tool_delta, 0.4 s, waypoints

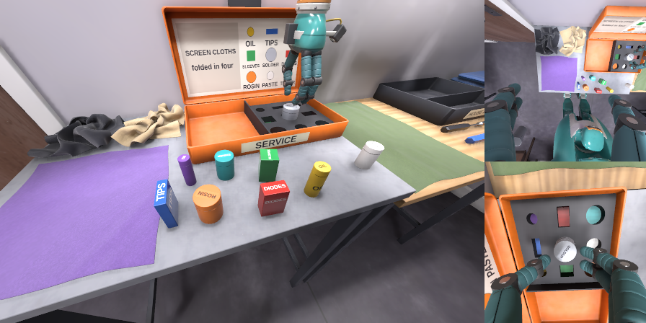R 128 143 410, 0 100 1, 28 1 -96, 44, tips 0 -31 146, 12 30 147, -12 30 147. L -240 -242 241, 0 100 0, 97 0 26, 126, tips 0 75 145, 12 -74 147, -12 -74 147. Base. Head -15 42. Camera 227, 0 67 74, 100 0 0

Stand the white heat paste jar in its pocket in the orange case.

R514541471500500518498t500501500i500499500m500500500 L500500500
